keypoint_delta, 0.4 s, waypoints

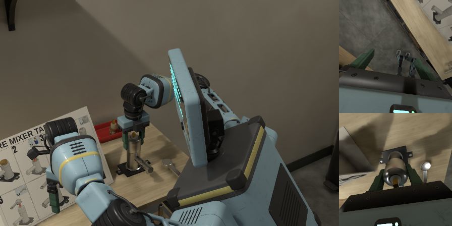R -91 1040 1485, 0 100 -1, 83 0 55, 56. L -246 900 1023, 0 100 0, 33 0 94, 110. Base. Camera 1157, 2 52 85, 100 -4 0

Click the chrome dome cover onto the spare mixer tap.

R501499499485500490515500510 L500500499 B500500500
